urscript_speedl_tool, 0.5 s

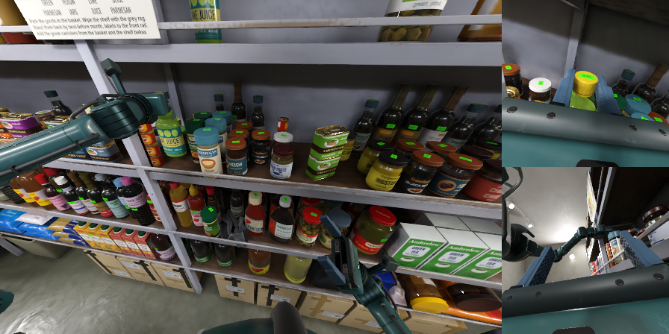R 171 356 221, -62 -75 24, 34 1 94, 100. L -274 113 528, -6 1 100, 100 -2 6, 31. Base. Head 10 35. Camera 1440, 0 57 82, 100 0 0

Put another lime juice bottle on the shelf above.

speedl(in_tool([0.000, 0.000, 0.000, 0.00, 0.00, 0.00]), a=5) # right
rq_move(23) # right
speedl(in_tool([0.101, 0.032, -0.168, -0.10, 0.00, 0.00]), a=5) # left
rq_move(254) # left
set_base([0.000, 0.000, 0.000])
set_head([0.00, 0.00])
